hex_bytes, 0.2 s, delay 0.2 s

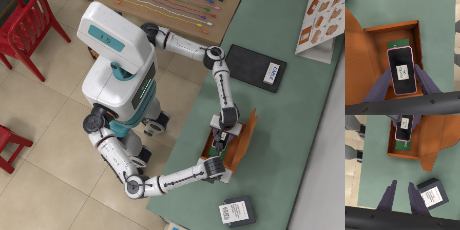R 107 1334 275, 4 99 10, 92 0 -39, 32. L 174 1460 486, 0 100 1, -92 0 39, 63. Base. Camera 2422, -4 93 38, 100 4 0

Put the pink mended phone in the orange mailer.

800800800800800800BF180080080080080080094F800800800
